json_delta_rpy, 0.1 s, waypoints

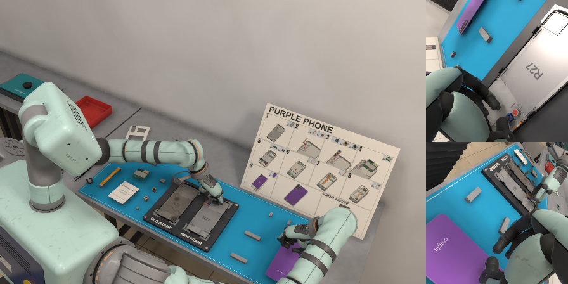R 509 -360 60, 0 0 -100, -13 99 0, 1, tips 15 29 91, 15 50 92, 6 36 62. L 520 -59 25, 10 15 -98, -25 96 12, 5, tips 14 -27 91, 15 -52 92, 6 -37 62. Base. Camera -193 -598 1053, 60 46 -66, 63 -77 4

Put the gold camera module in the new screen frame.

{"right": {"position": {"x": -0.3, "y": -0.1, "z": -0.3}, "rotation": {"roll": -0.1, "pitch": 0.2, "yaw": 0.0}, "grip": 0.02, "thumb": {"thumb_x": -0.8, "thumb_y": -0.5, "thumb_z": 0.0}, "index": {"index_x": 0.0, "index_y": 0.0, "index_z": -0.1}, "middle": {"middle_x": 0.0, "middle_y": 0.2, "middle_z": 0.3}}, "left": {"position": {"x": 10.1, "y": 11.7, "z": -5.8}, "rotation": {"roll": -8.7, "pitch": 5.5, "yaw": -4.4}, "thumb": {"thumb_x": 0.0, "thumb_y": -0.1, "thumb_z": 0.0}, "index": {"index_x": 0.0, "index_y": 0.1, "index_z": -0.1}, "middle": {"middle_x": 0.0, "middle_y": -0.3, "middle_z": -0.2}}, "base": {"forward": 0.0, "left": 0.1, "turn_left": 0.0}}
